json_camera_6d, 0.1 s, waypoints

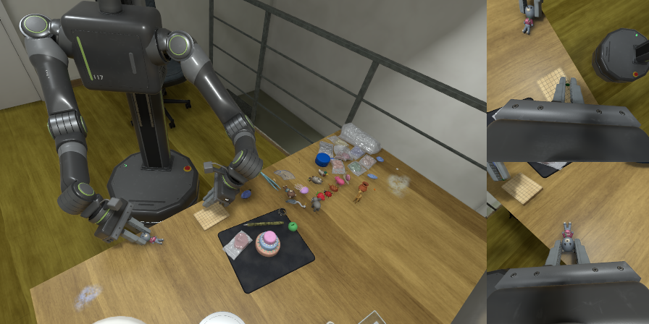R -293 218 792, 63 60 49, -13 70 -70, 25. L -114 124 853, -61 56 56, -4 -72 69, 9. Camera 1510, 9 -69 -71
{"right": {"position": [-0.293, 0.218, 0.792], "rotation": [0.766, -0.375, -0.522, -0.132, 0.704, -0.698], "gripper": 0.025}, "left": {"position": [-0.114, 0.124, 0.853], "rotation": [-0.794, -0.399, -0.459, -0.036, -0.722, 0.691], "gripper": 0.009}}

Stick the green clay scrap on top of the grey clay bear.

{"right": {"position": [-0.293, 0.218, 0.792], "rotation": [0.766, -0.376, -0.522, -0.131, 0.703, -0.699], "gripper": 0.022}, "left": {"position": [-0.184, 0.170, 0.799], "rotation": [-0.764, -0.461, -0.452, 0.020, -0.717, 0.697], "gripper": 0.009}}
